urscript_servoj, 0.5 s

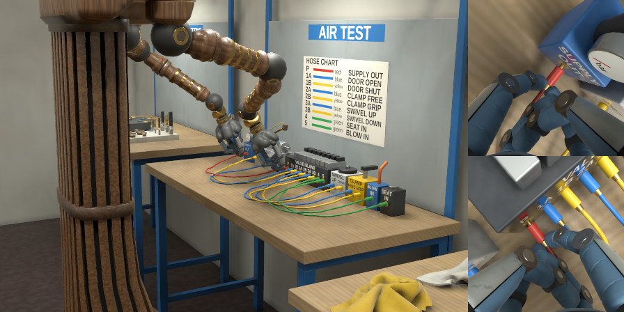R joints -9 77 -115 70 59 -78 -93, 714 139 44, 41 -28 -87, -91 -14 -39, 0, tips 0 34 115, 11 1 177, 0 -8 139, -13 1 178. L joints 69 84 -125 97 52 -35 -128, 711 497 45, 47 0 -88, 88 0 47, 0, tips 0 -34 115, 12 -1 179, 0 8 139, -11 -1 178. Torso joints 465. Base. Camera -643 -2087 628, 45 87 -20, 89 -46 0
servoj([-0.1497, 1.3510, -2.0113, 1.2148, 1.0280, -1.3587, -1.6224]) # right
rq_move(255) # right
set_thumb([0.000, 0.034, 0.115]) # right
set_index([0.011, 0.001, 0.177]) # right
set_middle([0.000, -0.008, 0.139]) # right
set_ring([-0.013, 0.001, 0.178]) # right
servoj([1.2116, 1.4697, -2.1804, 1.6934, 0.8993, -0.6181, -2.2336]) # left
rq_move(255) # left
set_thumb([0.000, -0.034, 0.115]) # left
set_index([0.012, -0.001, 0.179]) # left
set_middle([0.000, 0.008, 0.139]) # left
set_ring([-0.011, -0.001, 0.178]) # left
set_torso([0.465])
set_base([0.000, 0.000, 0.0000])

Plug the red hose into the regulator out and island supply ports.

servoj([-0.1594, 1.3587, -2.0178, 1.1618, 1.0519, -1.3305, -1.6633]) # right
set_thumb([0.000, 0.034, 0.120]) # right
set_index([0.000, 0.000, 0.171]) # right
set_middle([0.000, -0.015, 0.128]) # right
set_ring([-0.002, 0.000, 0.173]) # right
servoj([1.1718, 1.4760, -2.1760, 1.6452, 0.9479, -0.6054, -2.2596]) # left
set_thumb([0.000, -0.034, 0.120]) # left
set_index([0.000, 0.000, 0.172]) # left
set_middle([0.000, 0.016, 0.128]) # left
set_ring([0.001, 0.001, 0.171]) # left
set_base([0.000, 0.000, 0.0009])
